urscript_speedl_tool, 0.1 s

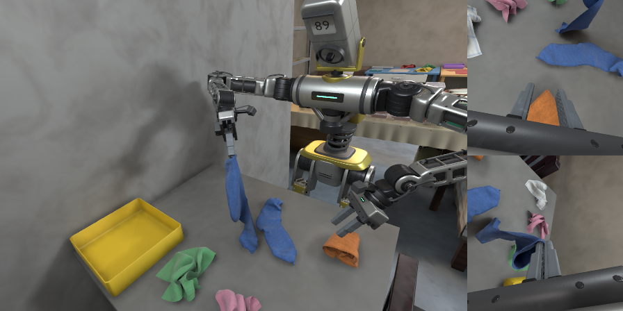R -33 311 624, 6 61 -79, -4 -79 -61, 2. L 263 510 493, -64 77 5, 7 -1 100, 36. Base. Camera 637, -4 45 89, 100 8 0

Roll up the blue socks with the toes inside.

speedl(in_tool([0.000, 0.001, 0.000, 0.06, -0.01, -0.07]), a=5) # right
rq_move(247) # right
speedl(in_tool([0.000, 0.000, 0.000, 0.00, 0.00, 0.00]), a=5) # left
rq_move(171) # left
set_base([0.000, 0.000, 0.00])
